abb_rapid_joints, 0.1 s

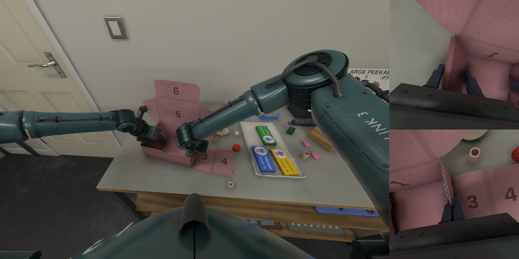R joints 103 2 -126 98 70 -65 121, 472 -8 24, 44 -14 -89, -29 -96 0, 2. L joints 92 48 -112 104 65 -44 50, 533 175 38, 45 -23 -86, -33 -94 8, 48. Torso joints 332. Base. Head 0 43. Camera 111 0 485, 73 0 -68, 0 -100 0
T_ROB_R: MoveAbsJ [102.5,1.8,-126.2,98.0,70.2,-64.8,121.4], vmax, fine, tool0;
T_ROB_R: g_MoveTo 2.3;
T_ROB_L: MoveAbsJ [91.6,48.1,-112.5,104.3,64.7,-44.1,50.5], vmax, fine, tool0;
T_ROB_L: g_MoveTo 48.2;
Set_torso [332.1];
Set_base [0.0,0.0,0.0];
Set_head [0.0,43.1];

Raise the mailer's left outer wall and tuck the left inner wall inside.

T_ROB_R: MoveAbsJ [101.9,1.6,-126.7,97.4,69.7,-64.5,121.6], vmax, fine, tool0;
T_ROB_R: g_MoveTo 0.0;
T_ROB_L: MoveAbsJ [90.1,45.4,-113.1,104.0,57.8,-47.8,57.3], vmax, fine, tool0;
T_ROB_L: g_MoveTo 44.2;
Set_head [0.1,43.0];
